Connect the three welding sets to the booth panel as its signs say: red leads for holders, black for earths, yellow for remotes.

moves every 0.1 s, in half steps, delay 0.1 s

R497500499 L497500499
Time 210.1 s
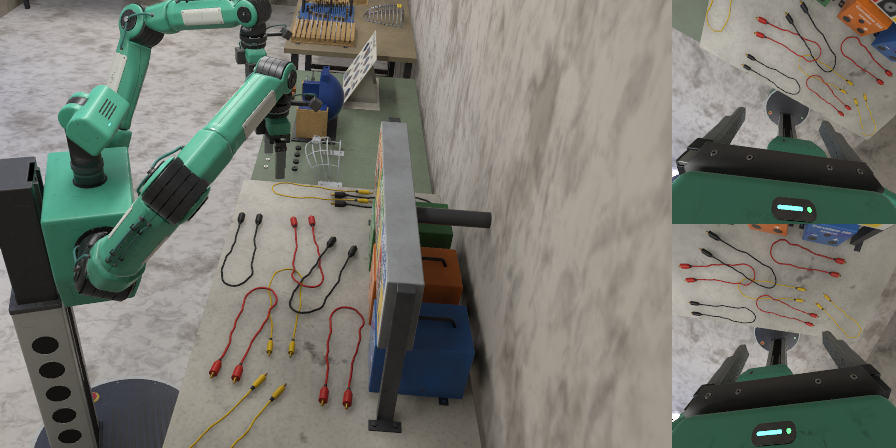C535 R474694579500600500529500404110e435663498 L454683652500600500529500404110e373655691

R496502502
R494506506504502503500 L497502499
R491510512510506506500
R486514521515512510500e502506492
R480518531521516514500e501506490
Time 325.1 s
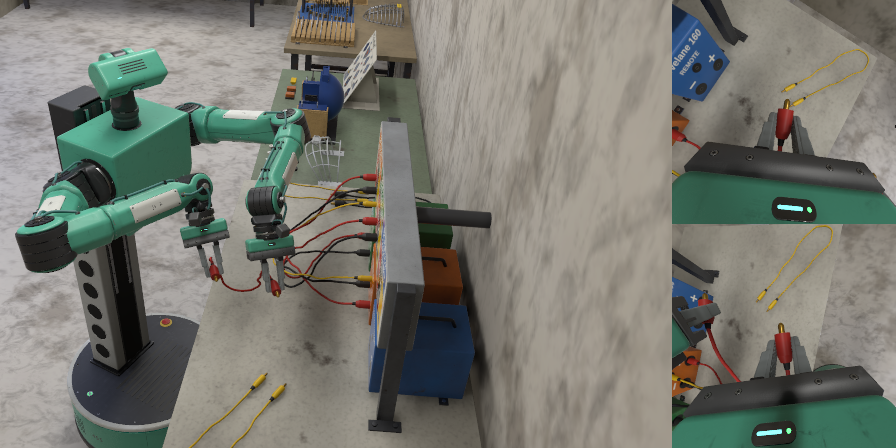C535 R444763560528586457407513465021e366710515 L480762553518587453407499462022e479714671

R589492534502478492500e553492522 L572474566501470502500
R572494529502482495500 L559484555500476500500
R554494523502486495500 L542488541500482500500
R530498513 L521494523
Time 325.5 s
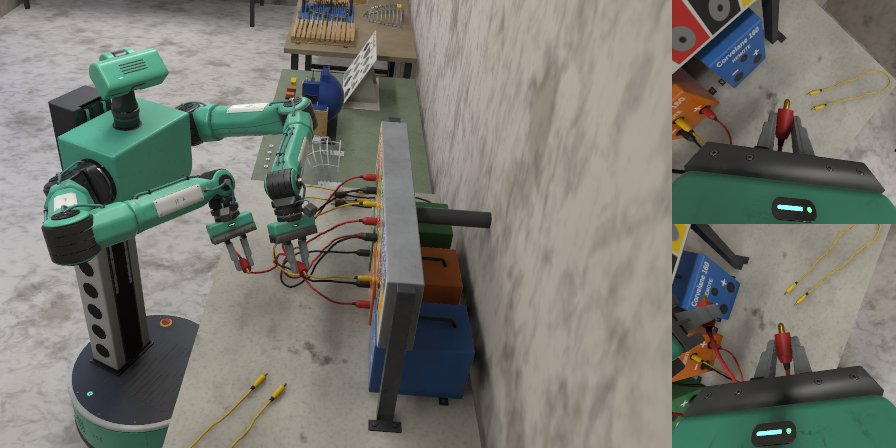C535 R460761566537585462413517453021e376709519 L493758564526587457416499446022e483711680

Le499492503
hold
hold
hold
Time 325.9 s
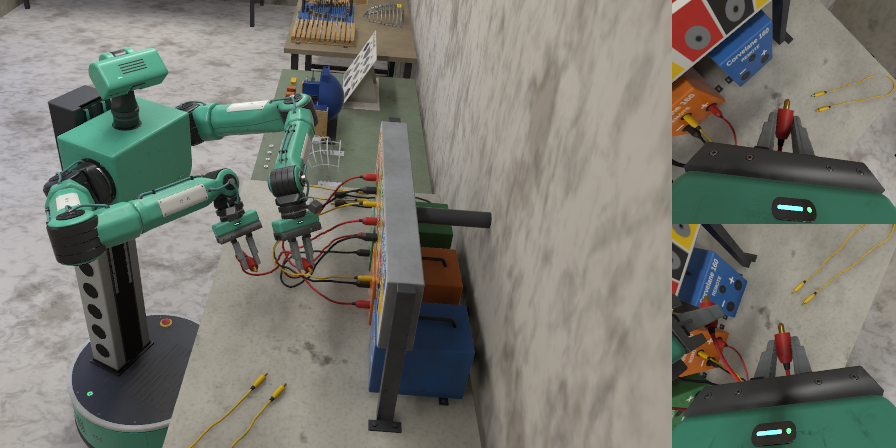C535 R461761566538585463414518452021e376709520 L494758564526587458416499445022e482709681

hold
hold
B500494503
B501485508
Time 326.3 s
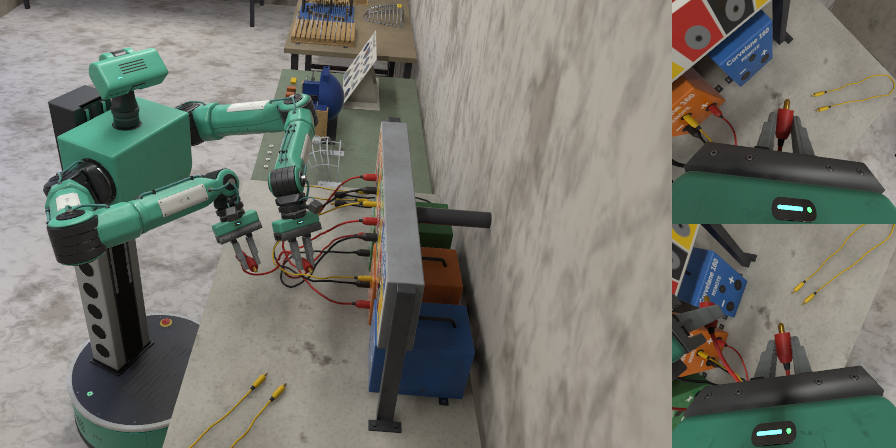C535 R461761566538585463414518452021e376709519 L494758565526587458416499445022e482710680

B502474513
B503466518
L496502497502498499500 B503458522
B504451526
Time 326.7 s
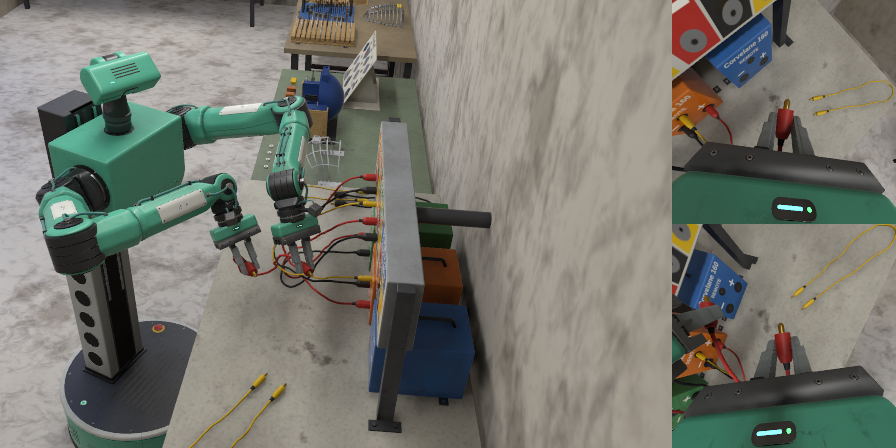C535 R461761559540585465417518448021e379709508 L494758559529587460419499441022e476709674

B505445529
B505439533
B505435535
B506432537
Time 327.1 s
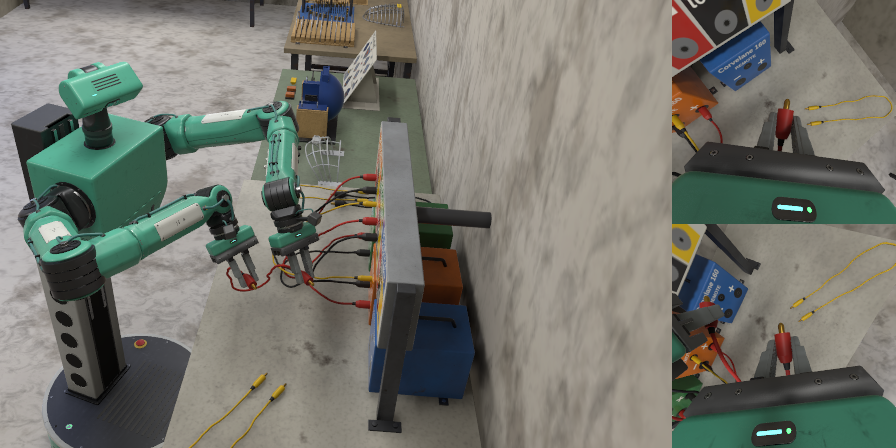C535 R462761546543585469422518440021e385709487 L495758549532587463426499433022e466709662

B507430537
B507428538
B506430537
B506431537
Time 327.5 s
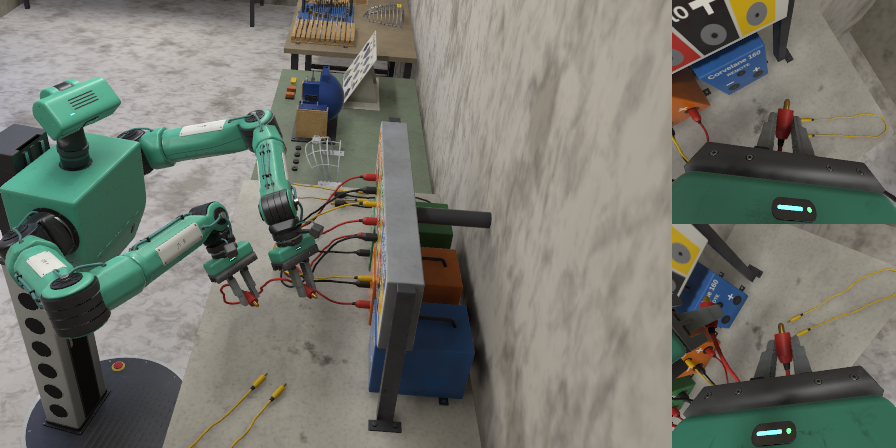C535 R465762531546585474429518432021e395709464 L497758537536587467434499425022e456709646

B506434535
B506438533
B505444530
B504450527
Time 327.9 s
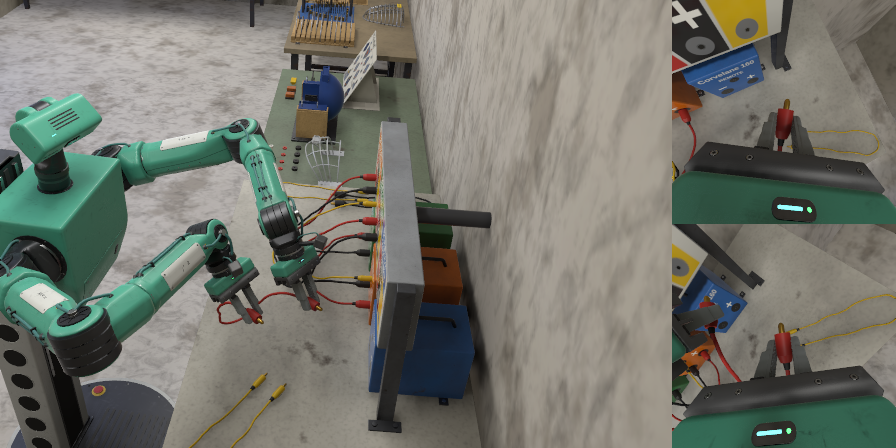C535 R469762517549585479436518425021e406709444 L500758527540587471441499419022e448709632

B503457523
B502465519
B502474514
B501483509
